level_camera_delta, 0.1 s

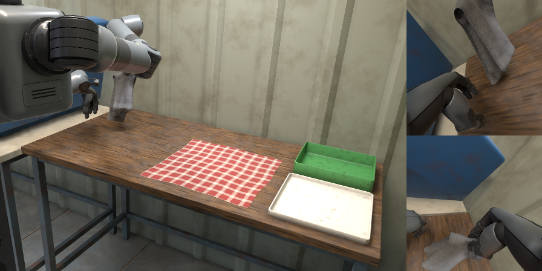R -300 332 1495, -1 100 0, -26 0 97, 2, tips 15 33 124, 24 51 125, 6 52 125, -13 48 121. L -437 495 1422, -1 100 -2, -8 -2 -100, 46, tips 17 -15 123, 26 -78 124, 6 -78 124, -15 -78 121. Base. Camera 587, 2 37 93, 100 -6 0

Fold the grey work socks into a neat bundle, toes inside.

R500500500500500500498t506534485i498481491m500489494r500500500 L500500500500500500501t500500500i500500500m500500500r500500500 B500500500
